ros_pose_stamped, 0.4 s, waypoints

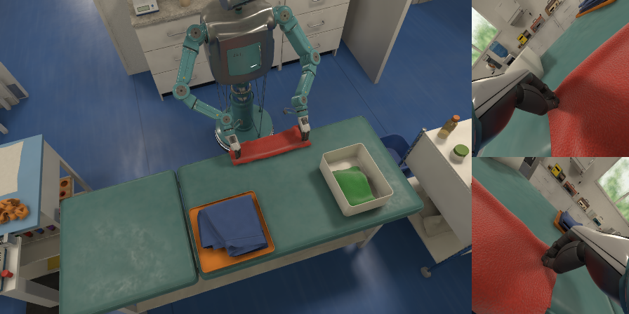R 568 -188 720, 22 0 -98, 98 0 22, 0, tips 13 43 123, 21 47 124, 6 48 125. L 577 209 719, 22 0 -98, -98 0 -22, 0, tips 15 -44 123, 22 -49 125, 7 -47 124. Base. Camera 1550 -379 2253, -54 10 -84, 28 96 -7
right_pose: {position: {x: 0.5679, y: -0.1882, z: 0.7202}, orientation: {x: 0.703, y: 0.703, z: 0.078, w: 0.076}}
right_gripper: {position: 0.0000}
right_thumb: {thumb_x: 0.0134, thumb_y: 0.0427, thumb_z: 0.1229}
right_index: {index_x: 0.0213, index_y: 0.0467, index_z: 0.1243}
right_middle: {middle_x: 0.0060, middle_y: 0.0478, middle_z: 0.1249}
left_pose: {position: {x: 0.5765, y: 0.2086, z: 0.7195}, orientation: {x: -0.703, y: 0.702, z: -0.076, w: 0.077}}
left_gripper: {position: 0.0000}
left_thumb: {thumb_x: 0.0152, thumb_y: -0.0443, thumb_z: 0.1231}
left_index: {index_x: 0.0222, index_y: -0.0485, index_z: 0.1250}
left_middle: {middle_x: 0.0074, middle_y: -0.0473, middle_z: 0.1245}
base: {forward: 0.0000, left: 0.0000, turn_left: 0.000}

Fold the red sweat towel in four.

right_pose: {position: {x: 0.5812, y: -0.1873, z: 0.7194}, orientation: {x: 0.702, y: 0.703, z: 0.081, w: 0.078}}
right_thumb: {thumb_x: 0.0188, thumb_y: 0.0706, thumb_z: 0.1086}
right_index: {index_x: 0.0185, index_y: 0.0277, index_z: 0.1143}
right_middle: {middle_x: 0.0049, middle_y: 0.0376, middle_z: 0.1189}
left_pose: {position: {x: 0.5841, y: 0.2082, z: 0.7183}, orientation: {x: -0.703, y: 0.702, z: -0.076, w: 0.077}}
left_thumb: {thumb_x: 0.0188, thumb_y: -0.0713, thumb_z: 0.1089}
left_index: {index_x: 0.0183, index_y: -0.0275, index_z: 0.1136}
left_middle: {middle_x: 0.0050, middle_y: -0.0388, middle_z: 0.1191}
base: {forward: 0.0001, left: 0.0000, turn_left: 0.000}
